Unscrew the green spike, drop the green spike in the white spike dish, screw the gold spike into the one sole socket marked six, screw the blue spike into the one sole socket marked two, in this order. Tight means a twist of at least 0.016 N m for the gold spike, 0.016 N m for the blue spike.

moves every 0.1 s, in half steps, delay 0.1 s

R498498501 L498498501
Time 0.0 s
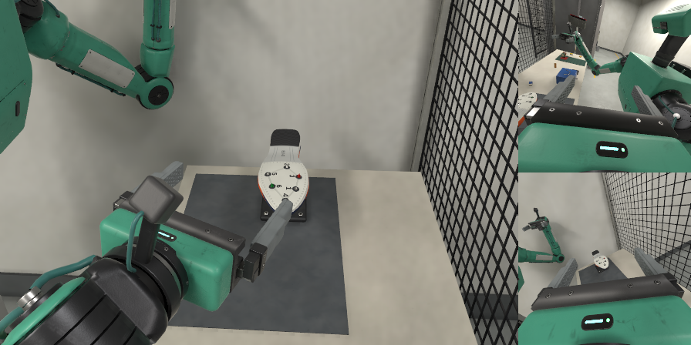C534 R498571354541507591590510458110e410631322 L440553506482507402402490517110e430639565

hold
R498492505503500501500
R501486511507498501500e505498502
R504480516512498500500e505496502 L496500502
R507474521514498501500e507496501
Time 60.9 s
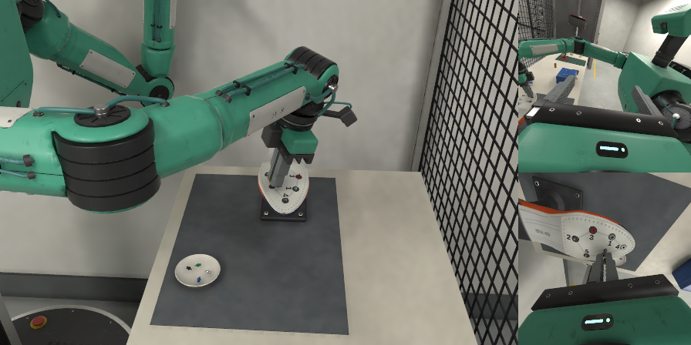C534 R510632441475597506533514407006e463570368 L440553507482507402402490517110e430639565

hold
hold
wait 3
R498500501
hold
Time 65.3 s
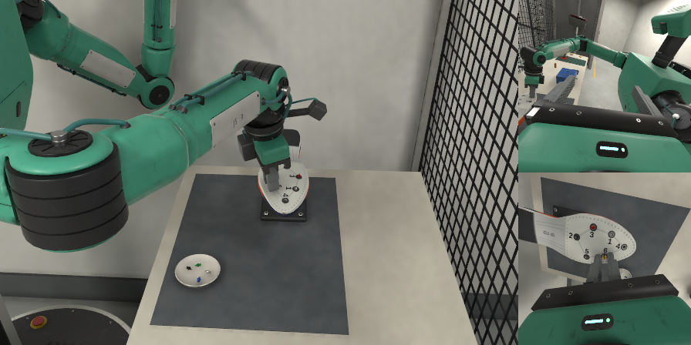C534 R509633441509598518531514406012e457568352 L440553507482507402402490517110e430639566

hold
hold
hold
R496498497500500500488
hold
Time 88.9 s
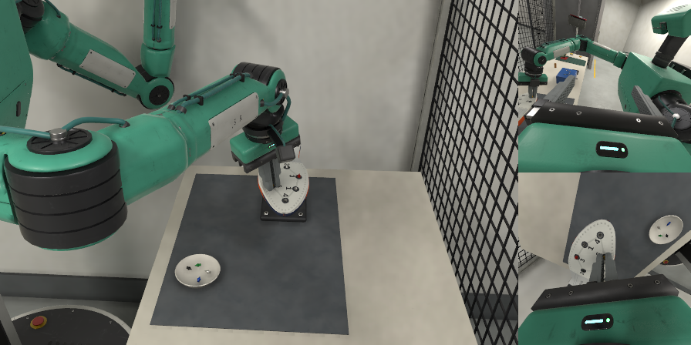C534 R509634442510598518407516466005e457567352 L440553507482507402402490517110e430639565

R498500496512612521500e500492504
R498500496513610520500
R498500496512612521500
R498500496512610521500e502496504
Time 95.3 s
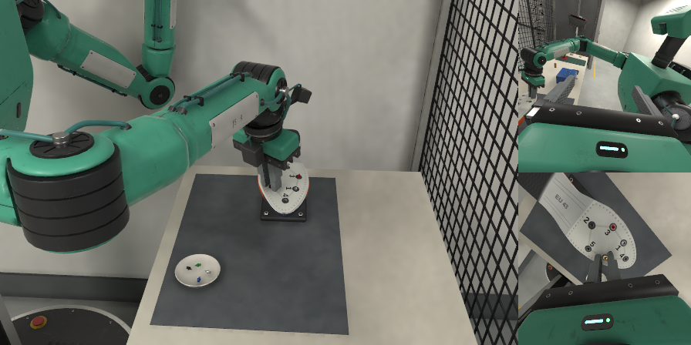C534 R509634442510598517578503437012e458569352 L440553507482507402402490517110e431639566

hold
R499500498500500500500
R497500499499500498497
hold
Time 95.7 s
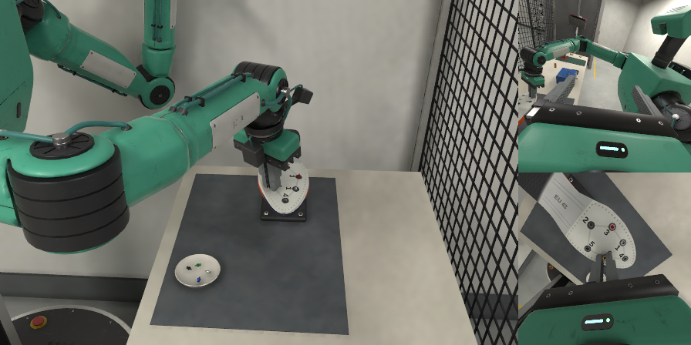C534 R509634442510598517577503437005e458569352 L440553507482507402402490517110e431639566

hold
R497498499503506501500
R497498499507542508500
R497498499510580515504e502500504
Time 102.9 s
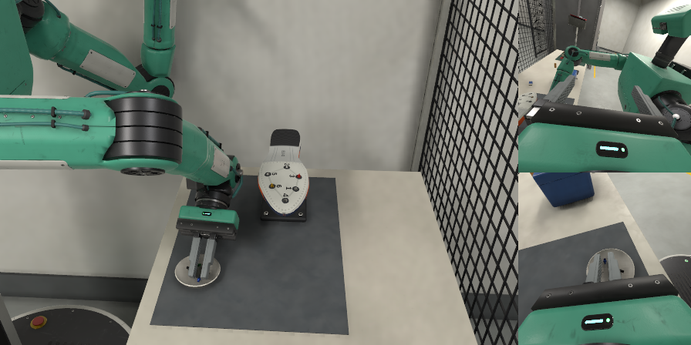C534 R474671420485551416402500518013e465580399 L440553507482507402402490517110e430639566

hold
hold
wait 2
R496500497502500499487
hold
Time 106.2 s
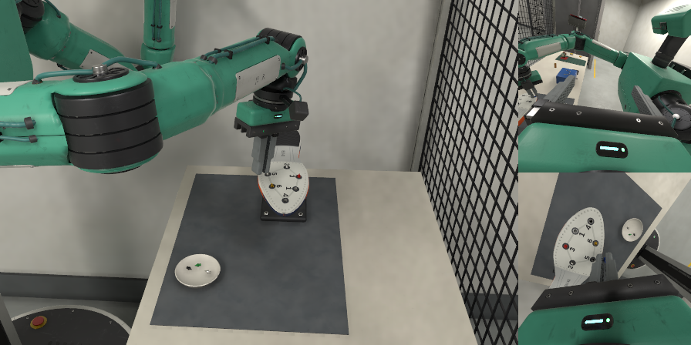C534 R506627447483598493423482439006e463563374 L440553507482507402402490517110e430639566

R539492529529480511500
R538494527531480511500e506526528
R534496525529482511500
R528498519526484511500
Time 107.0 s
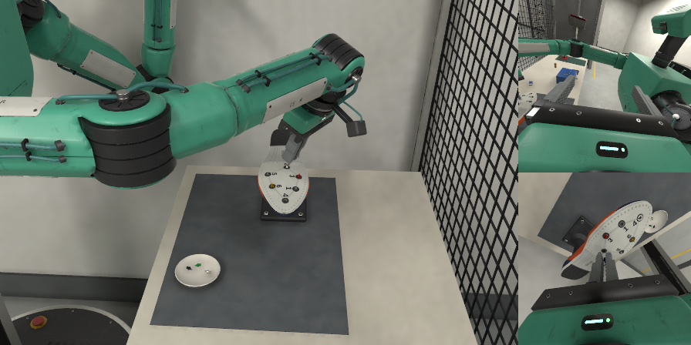C534 R518627455468593519440496420006e465572383 L440553507482507402402490517110e430639566

R497498499
hold
hold
hold
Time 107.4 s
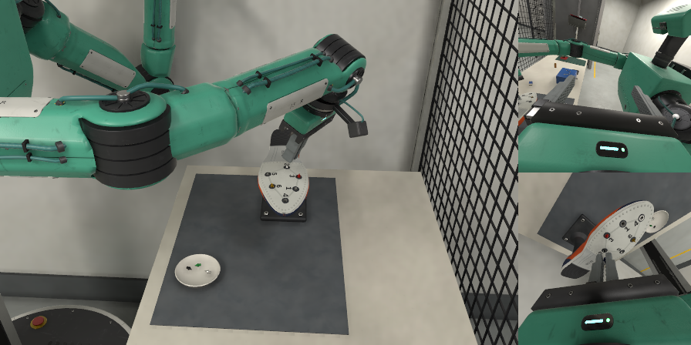C534 R518627455468593519440496420006e465573383 L440553507482507402402490517110e430639566

R496506497
R496514497499500498500
R496516497
R496512497
R496508497
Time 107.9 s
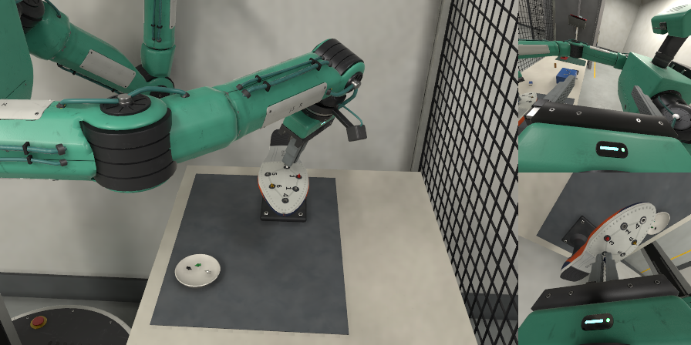C534 R518630455469593519440496420006e465574383 L440553507482507402402490517110e430639566

R496504497
hold
R497500499
hold
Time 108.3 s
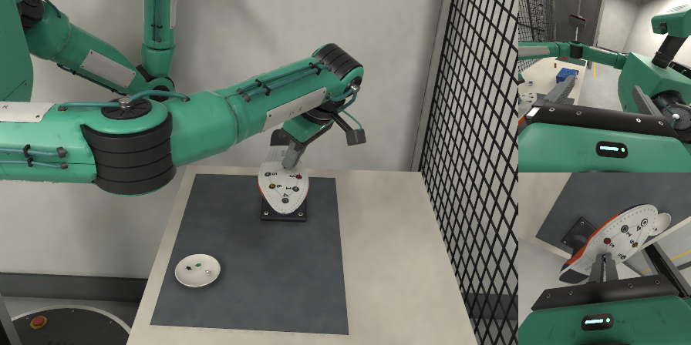C534 R518631455469593519440496420006e465575383 L440553507482507402402490517110e430639566

hold
hold
R498500496
R498502496
R496504497
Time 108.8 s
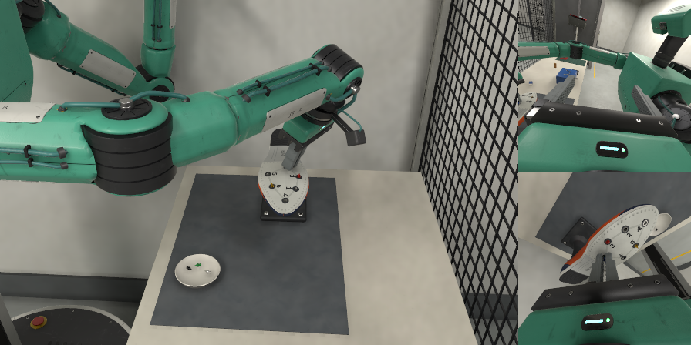C534 R518632455469593519440496420006e465575383 L440553507482507402402490517110e430639566

R496504497
R497502499499500498500
R497502499497500495500
R497502499496500493500
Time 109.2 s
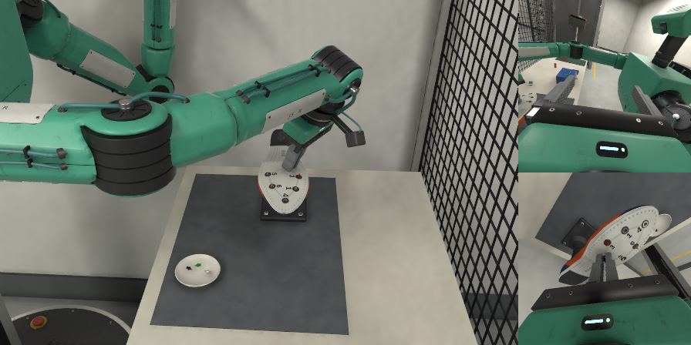C534 R518632455470594517440496420006e465575382 L440553507482507402402490517110e430639566

R497502499496500493500
hold
R497502499
hold
hold
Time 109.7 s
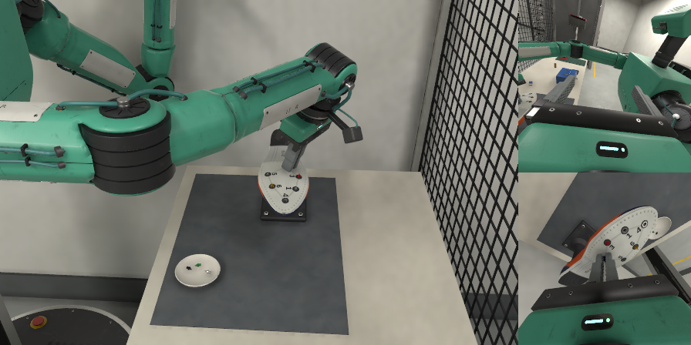C534 R518632455473595516440496420006e465574382 L440553507482507402402490517110e430639566

hold
R497498499
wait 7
R497498499500500500514
R497498499500500500506
hold
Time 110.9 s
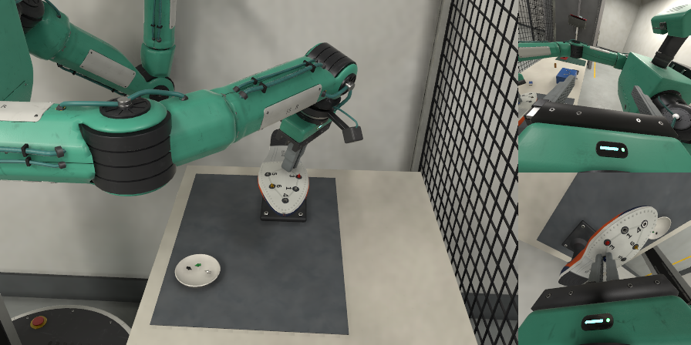C534 R518632455473595515440496420012e465574382 L440553507482507402402490517110e430639566

hold
hold
R496500497498500496500
R496500497493500492500
R495498498491500487500
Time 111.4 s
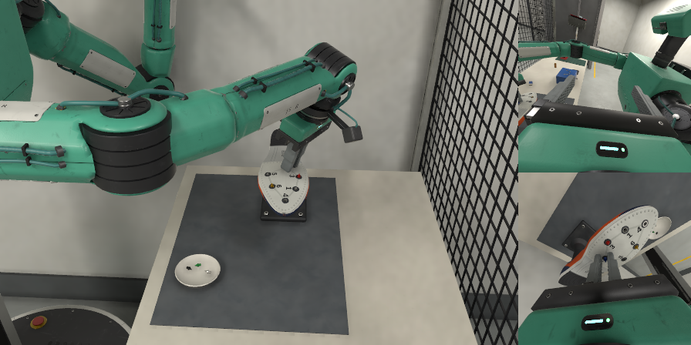C534 R518632455474596514440496420012e465573382 L440553507482507402402490517110e430639566

R494496501488500482500
R494496501486498478500
R496494500483498477500
R495496498486500483500
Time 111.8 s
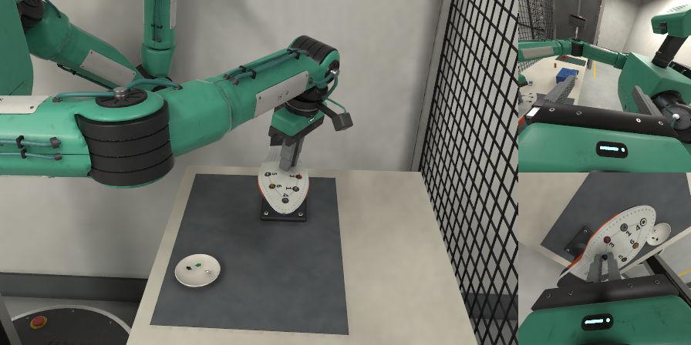C534 R517632455488599505440496420012e465569381 L440553507482507402402490517110e430639566

R497496499491500487500
hold
hold
hold
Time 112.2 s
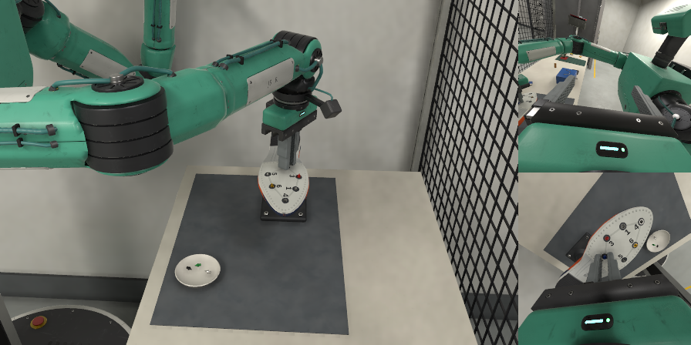C534 R517632455495600498440496420012e465567381 L440553507482507402402490517110e430639566

R496498497499500498500
R496500497496500497500
R499500498
hold
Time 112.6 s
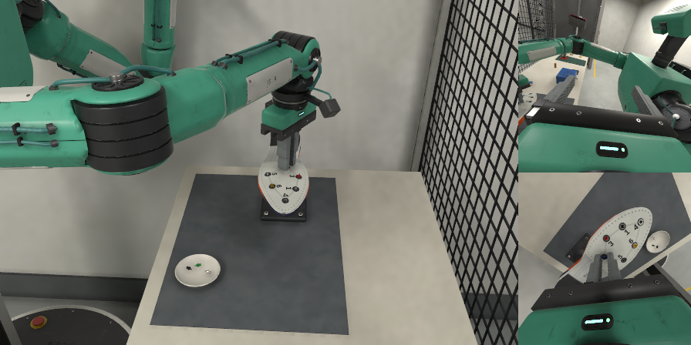C534 R517632455496600497440495420012e465567382 L440553507482507402402490517110e430639566

hold
hold
R496498497500500500488
hold
hold
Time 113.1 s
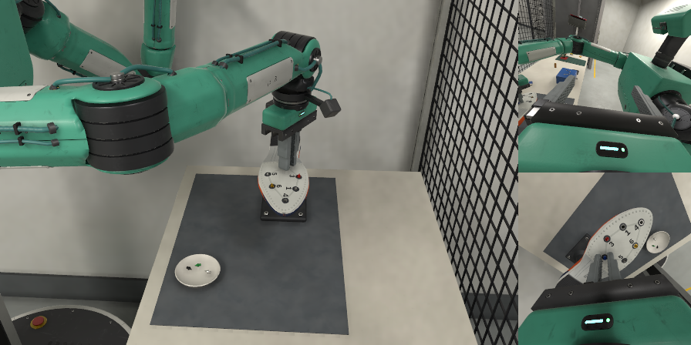C534 R517632455496600497440495420006e465567382 L440553507482507402402490517110e430639566

hold
R497500499499522498500e498494505
R497500499498564496500
R497500499498596496500
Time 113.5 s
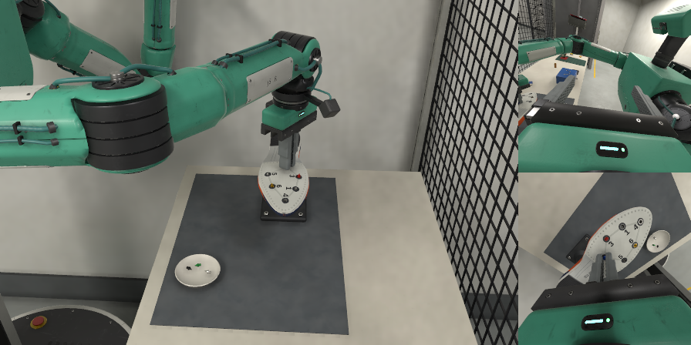C534 R517632455497600497431495428006e465566382 L440553507482507402402490517110e431639566

R497500499498608496500e501494506
R497500499498608496500
R497500499497608495500
R499500498498610496500e501498506
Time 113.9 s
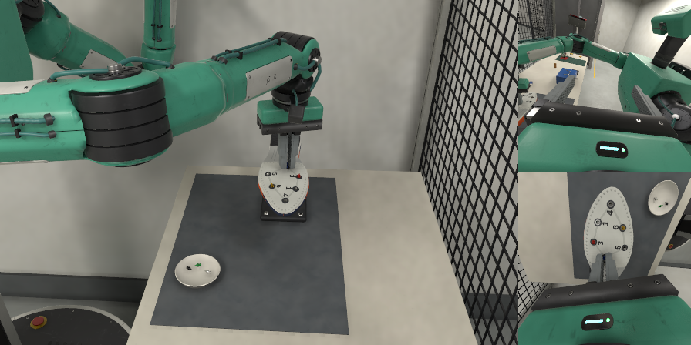C534 R517632455497600497400497498006e464564382 L440553507482507402402490517110e430639566

R499500498498608496500
R499500498498606496500e501490511
R499500498497608495500
R499500498497608495500
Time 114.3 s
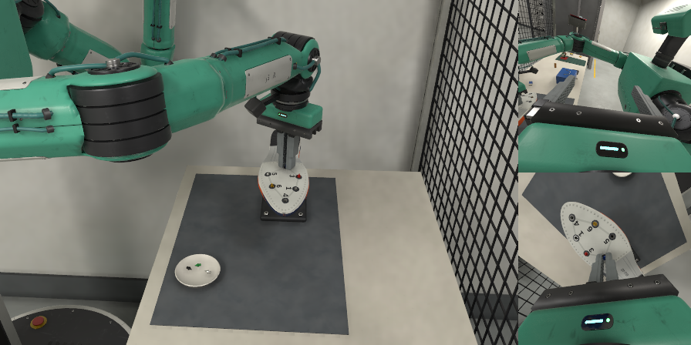C534 R517632455497600497428500569006e464562383 L440553507482507402402490517110e430639566

R499500498497610495500e499492507
R499500498498608496500
R499500498498608496500
R499500498497610495500e499492507
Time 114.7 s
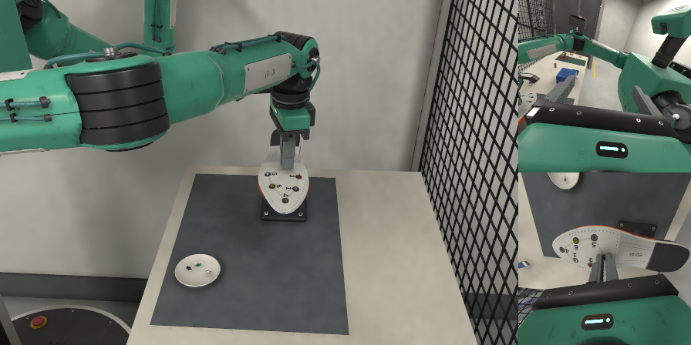C534 R517632455497600497499503600006e464560383 L440553507482507402402490517110e430639566

R499500498497610495500
R499500498497608495500e499488510
R499500498497606495500
R498502496497608495500e500486512
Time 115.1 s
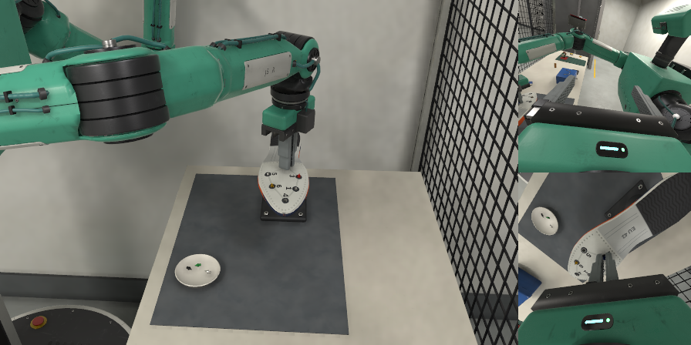C534 R517632455497600496571505571006e464557384 L440553507482507402402490517110e430639566

R498500496498608496500
R498500496498608496500
R498502496495608496500e498490513
R498502496495586496500
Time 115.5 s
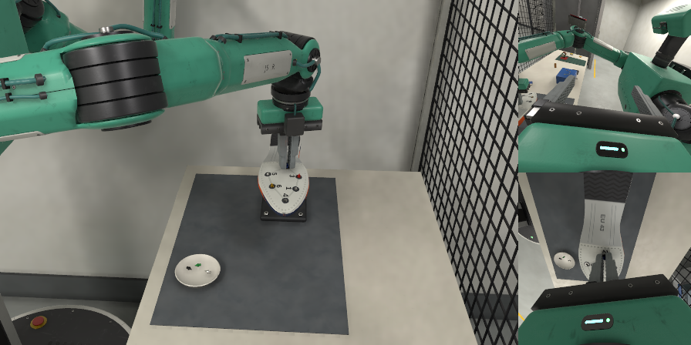C534 R517632455497600497600503499006e463554386 L440553507482507402402490517110e430639566

R498500496499542498500
hold
R498500496500500500500
hold
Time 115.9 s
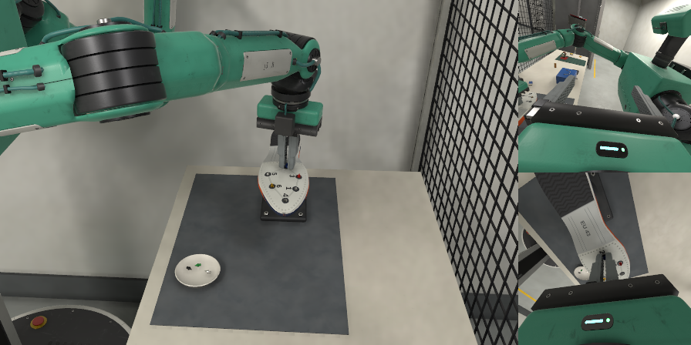C534 R517632455496600497596503471006e463553386 L440553507482507402402490517110e430639566

hold
R498500496499508498500
R498500496499516498500
R498500496500514500500
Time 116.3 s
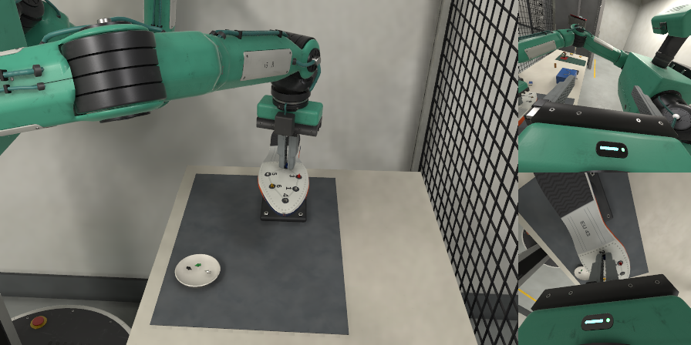C534 R517632455497600497594502467006e463553386 L440553507482507402402490517110e430639566

R498500496500506500514
R498500496500500500505
hold
hold
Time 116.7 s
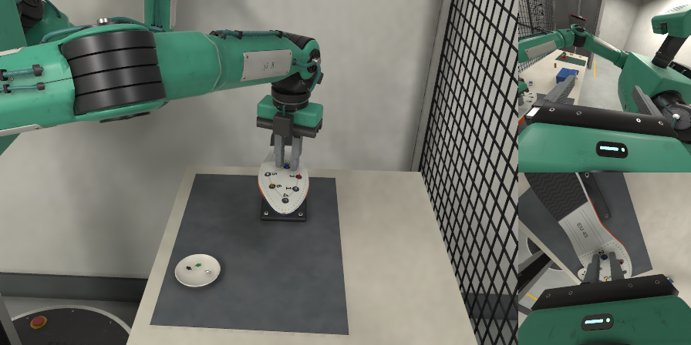C534 R517632455496600497593502463012e463553386 L440553507482507402402490517110e430639566

R499498498499492498500
R499498498500458500500e501504506
R499498498502420504500
R498498496503398505500
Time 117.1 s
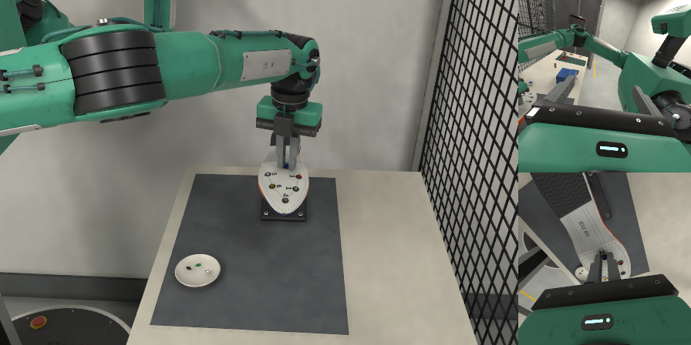C534 R517632455497600496598502483011e463554386 L440553507482507402402490517110e430639566

R496500497504396503500e504520495
R496498497504396503500
R497498499502394504500e501512502
R497498499502394504500
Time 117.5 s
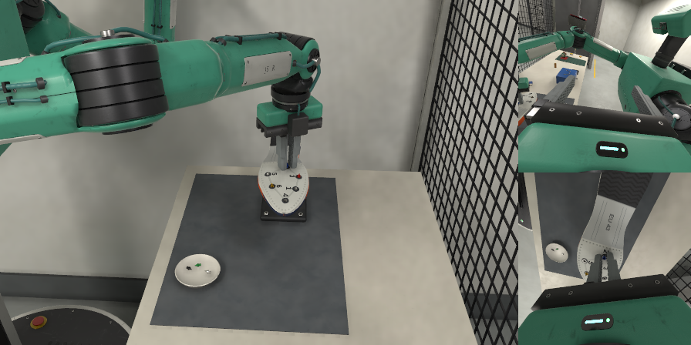C534 R517632455497600496583504556011e464557384 L440553507482507402402490517110e430639566

R497498499502396504500
R496500497503396505500e502516499
R498498496503396505500
R499498498504396503500
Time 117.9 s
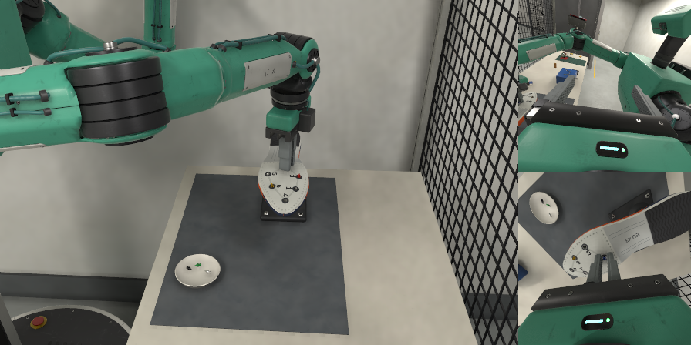C534 R517632455497600496521504598011e464559383 L440553507482507402402490517110e430639566

R497498499504396503500e502514499
R496498497502396504500
R497498499502396504500
R497498499503394505500e502514504
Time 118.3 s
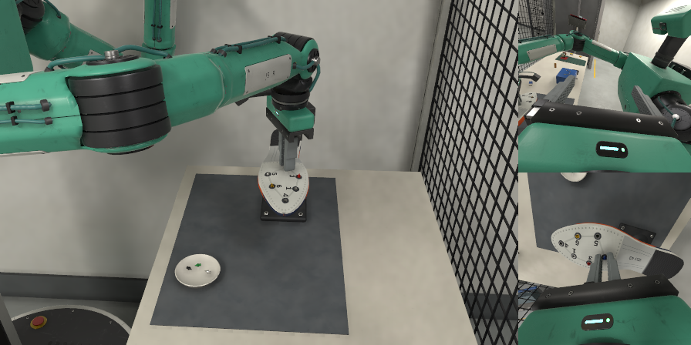C534 R517632455497600497447501585011e464562382 L440553507482507402402490517110e430639566

R497498499503394505500
R497498499504394503500
R496500497504396503500e502510504
R498498496502396504500
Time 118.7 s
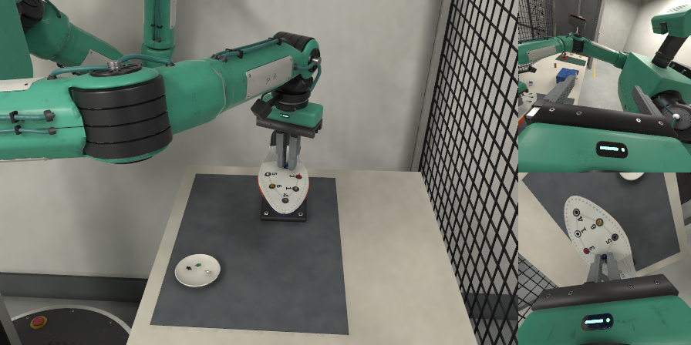C534 R517632455497600497403498524011e464564382 L440553507482507402402490517110e430639566

R499496498502394504500
R497498499504394503500e501508502
R496498497504396503500
R496498497502396504500
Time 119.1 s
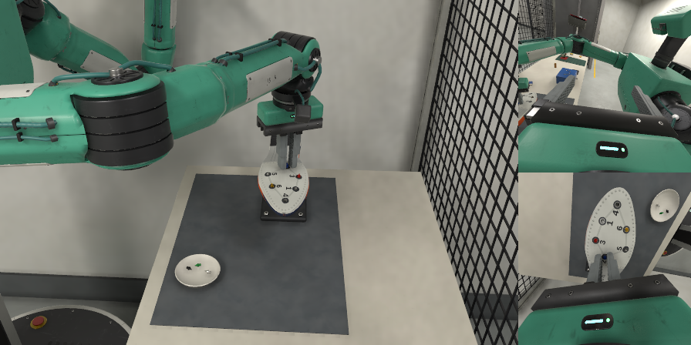C534 R517632455497600497414496450011e465565382 L440553507482507402402490517110e430639566

R497498499502402504500e502510508
R499498498501438502500
R499498498502478499500
R496498497
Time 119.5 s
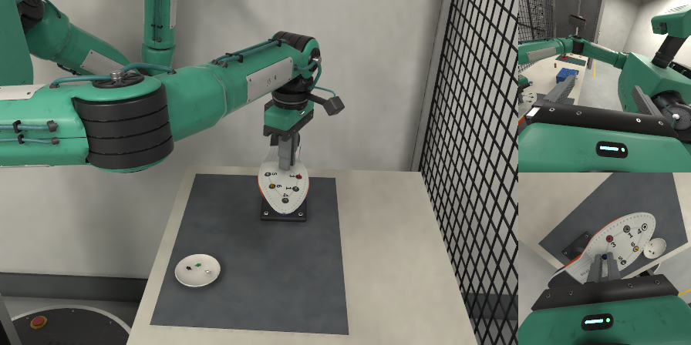C534 R517632455497600496454495412011e465566382 L440553507482507402402490517110e430639566

R496498497500500500500
hold
R499498498500500500489
hold
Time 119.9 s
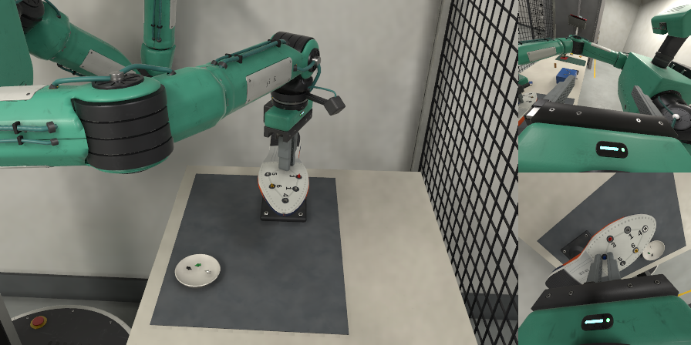C534 R517632455497600497454495411011e465567382 L440553507482507402402490517110e430639566

hold
hold
R497498499500508500500
R497498499499544498500
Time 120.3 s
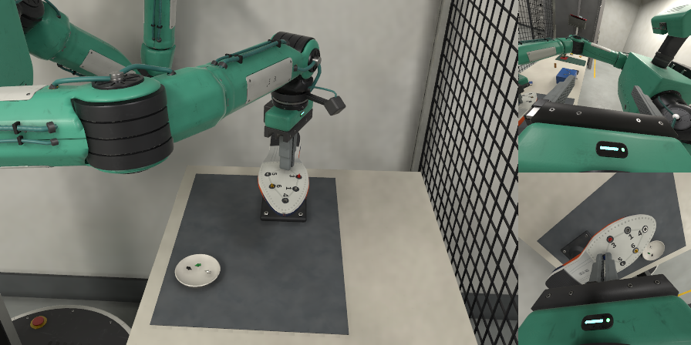C534 R517632455497600497454496411005e465567382 L440553507482507402402490517110e430639566

R497498499498580496500e500498504
R497498499498600496500
R497498499498602496500e499496503
R497498499498604496500
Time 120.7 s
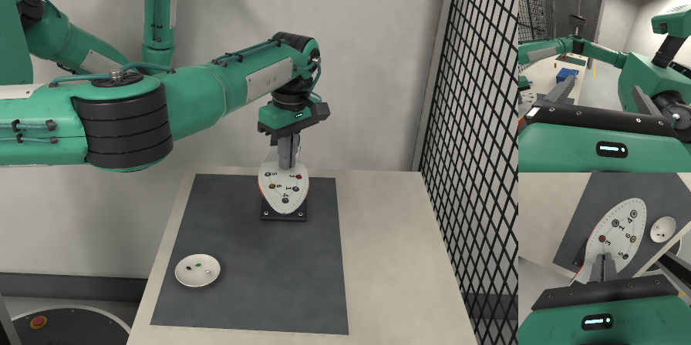C534 R517632455497600497413496452005e465566382 L440553507482507402402490517110e430639566

R497498499498606496500e500490509
R497498499498606496500
R497498499496606497500
R497498499496604497500e500494509
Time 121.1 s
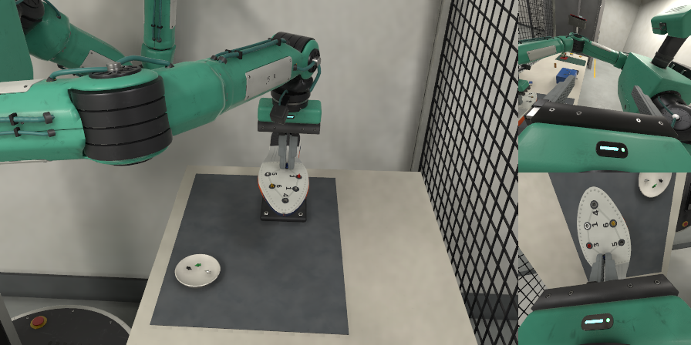C534 R517632455497600497404498526005e464564382 L440553507482507402402490517110e431639566

R497498499497604495500
R497498499497604495500
R497498499498604496500e498492505
R497498499498604496500
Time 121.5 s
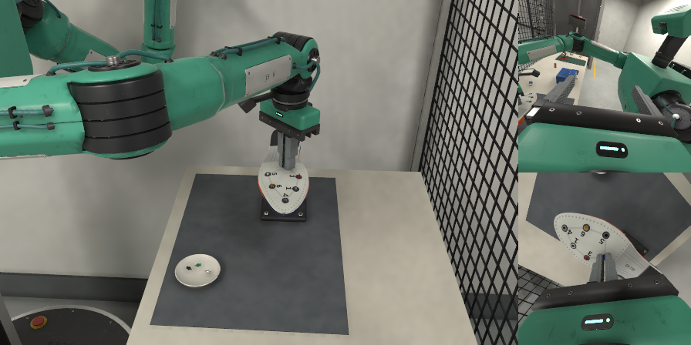C534 R517632455497600496449502586005e464562383 L440553507482507402402490517110e430639566

R497498499497604495500
R497498499497606495500e499492507
R497498499498606496500
R497498499498604496500e498488508
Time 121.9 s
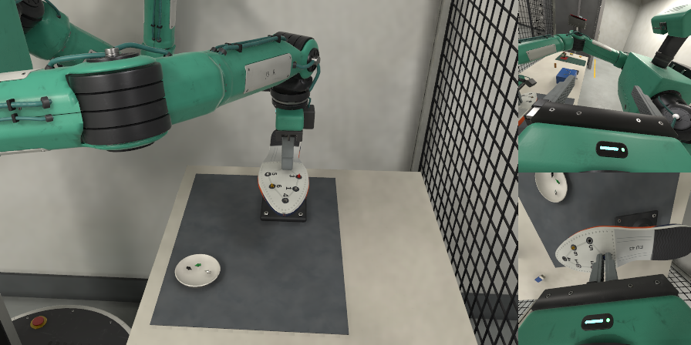C534 R517632455497600496523505597005e464559384 L440553507482507402402490517110e430639566

R497498499498606496500
R497498499497604495500
R496498497497604495500e498490505
R496498497497604495500
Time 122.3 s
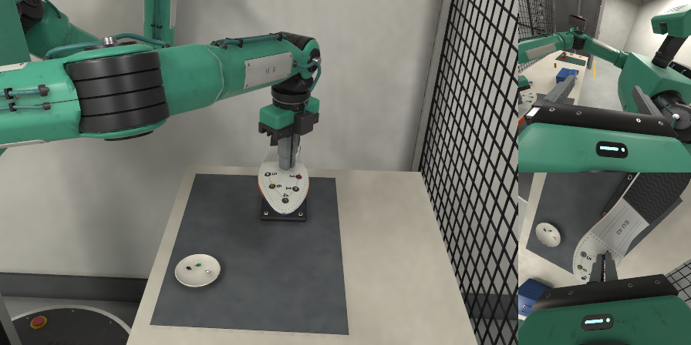C534 R517632455497600496584505554005e464556385 L440553507482507402402490517110e430639566

R497498499498604496500e497484511
R497498499498604496500
R497498499497600495500
R497498499498562496500
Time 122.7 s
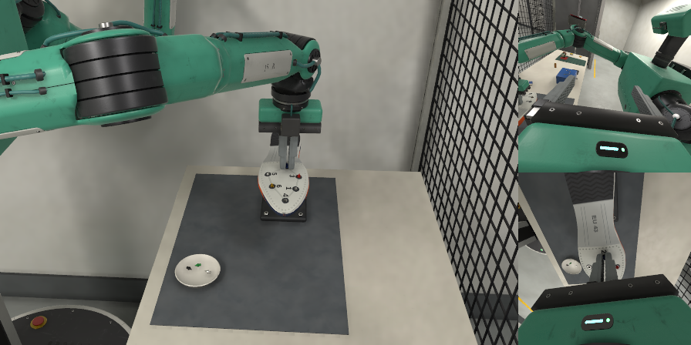C534 R517632455497600496598503481005e463553386 L440553507482507402402490517110e430639566

R496498497499524498500
R496498497500504500500
hold
hold
